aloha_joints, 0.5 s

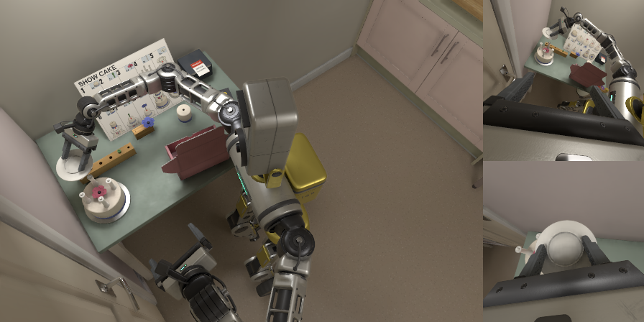R joints 74 65 -68 80 -81 54 -24, 596 -354 215, 59 39 -71, 55 -84 0, 70. L joints 93 57 -38 109 -53 85 6, 347 139 496, 17 -80 -57, -92 -33 19, 110. Torso joints 472. Base. Camera 293 392 1360, -18 -41 -89, -93 38 2
[1.621, 0.987, -0.656, 1.911, -0.930, 1.484, 0.105, 1.00, 1.299, 1.130, -1.194, 1.400, -1.408, 0.946, -0.422, 0.63, 0.472, 0.000, 0.000, 0.000]

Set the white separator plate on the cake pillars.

[1.621, 0.987, -0.656, 1.911, -0.930, 1.484, 0.105, 1.00, 1.273, 1.158, -1.242, 1.704, -1.622, 0.857, -0.078, 0.62, 0.472, 0.000, 0.000, 0.000]
